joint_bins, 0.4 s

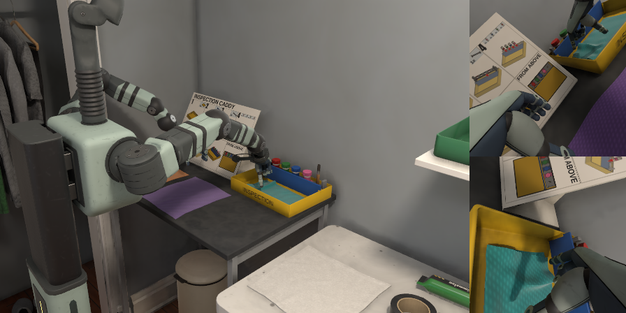R joints 103 -14 12 46 4 -21 -29, 683 -12 39, 5 -19 -98, 81 59 -7, 60, tips 13 -10 103, 13 89 104, 5 36 62, -8 34 56. L joints 121 50 40 109 28 13 -43, 543 228 81, 2 -14 -99, -99 14 -4, 65, tips 12 0 104, 18 -78 105, 3 -78 105, -11 -79 102. Torso joints 735. Base. Camera -388 -1096 757, 60 70 -38, 76 -65 0

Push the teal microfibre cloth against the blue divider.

130 129 137 134 144 130 152 193 128 128 128 128 128 128 128 128 128 128 128 128 128 128 128 128 128 128 128 207 128 128 128 128 128 128 128 128 128 128 128 128 128 128 128 128
